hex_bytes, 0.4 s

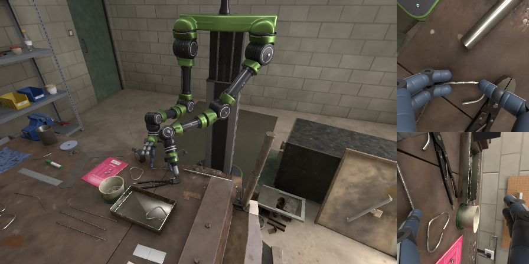R -268 703 799, -6 39 -92, -1 -92 -39, 126, tips 0 -78 144, 12 74 147, -12 74 147. L -132 789 782, 3 100 -1, 38 -2 -93, 38, tips 0 30 128, 12 -25 130, -12 -24 129. Camera 1628, 0 55 84, 100 0 0

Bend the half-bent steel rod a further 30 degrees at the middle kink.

81181E82280E8327E608A80081380E8008008008008008008007FF8007FC7FC841B3C800800800800800800800800800
